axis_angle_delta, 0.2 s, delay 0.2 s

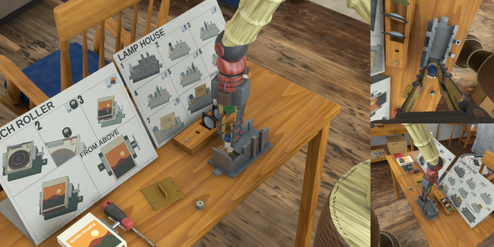R 534 19 98, -6 8 -99, -94 -35 3, 25. Base. Camera -282 883 1206, 56 -49 -67, -68 -73 -4

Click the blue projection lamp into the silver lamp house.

position: -0.7 0.8 -0.2; rotation: -0.74 -0.68 0.00 6.1; gripper: 1.5
base: 0.0 0.0 0.0
